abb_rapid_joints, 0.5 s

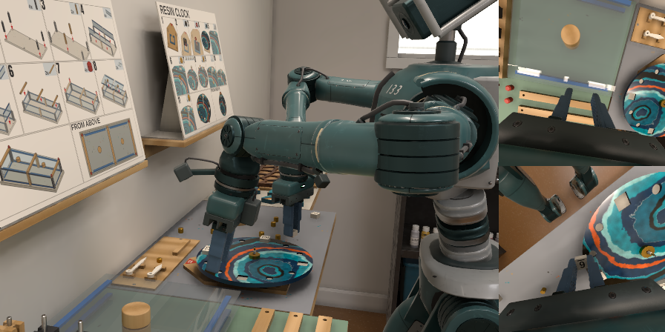R joints 96 19 -111 119 -95 71 -59, 322 -34 69, 0 -1 -100, 37 93 -1, 20. L joints 117 82 -121 126 -98 76 43, 383 346 141, 20 -1 -98, -1 -100 0, 35. Torso joints 441. Base. Camera 149 1116 482, 23 -95 -22, -97 -24 2
T_ROB_R: MoveAbsJ [95.5,19.4,-111.0,118.8,-94.5,71.1,-59.1], vmax, fine, tool0;
T_ROB_R: g_MoveTo 19.9;
T_ROB_L: MoveAbsJ [117.2,82.3,-121.3,125.6,-97.6,75.6,43.1], vmax, fine, tool0;
T_ROB_L: g_MoveTo 35.4;
Set_torso [441.5];
Set_base [0.0,0.0,0.0];

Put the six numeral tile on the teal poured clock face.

T_ROB_R: MoveAbsJ [92.2,-1.3,-107.2,109.0,-93.7,72.8,-68.1], vmax, fine, tool0;
T_ROB_R: g_MoveTo 8.9;
T_ROB_L: MoveAbsJ [117.2,82.3,-121.3,125.6,-97.5,75.6,43.1], vmax, fine, tool0;
Set_base [-0.1,0.0,0.0];
